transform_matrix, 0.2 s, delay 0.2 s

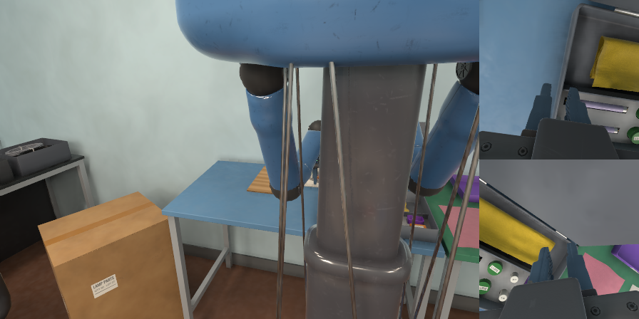R 618 -141 252, 41 -7 -91, 67 -66 35, 22. L 536 126 120, 15 -3 -99, 1 -100 3, 22. Base. Camera -610 22 647, 87 34 -35, 34 -94 -6
right matrix: 0.622 0.668 0.408 0.618 0.751 -0.656 -0.071 -0.141 0.221 0.351 -0.910 0.252; gripper: 0.022
left matrix: 0.989 0.008 0.147 0.536 0.013 -0.999 -0.030 0.126 0.147 0.031 -0.989 0.120; gripper: 0.022
base: 0.000 0.000 0.000

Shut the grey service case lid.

right matrix: 0.389 0.752 0.531 0.631 0.900 -0.434 -0.044 -0.123 0.198 0.495 -0.846 0.301
left matrix: 0.982 0.008 0.189 0.518 0.009 -1.000 -0.007 0.156 0.189 0.008 -0.982 0.127
